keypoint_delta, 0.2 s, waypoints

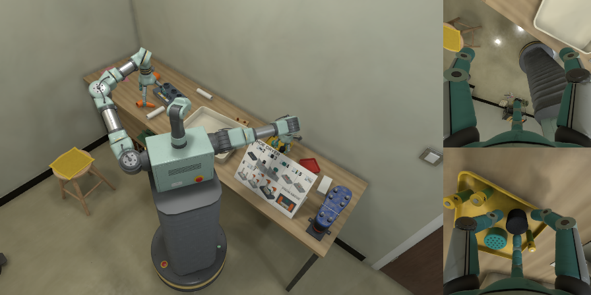R 480 1397 1236, 0 100 0, -62 0 -78, 54, tips 0 -35 147, 30 17 147, -30 17 147. L -357 1005 1261, 0 100 0, 94 0 33, 142, tips 0 82 147, 71 -41 147, -71 -41 147. Base. Camera 1429, 4 75 66, 100 -5 0

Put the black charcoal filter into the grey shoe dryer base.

R499499500503500503498500496t500500500i500501500m500501500 L500500500500500500500500500 B500500500
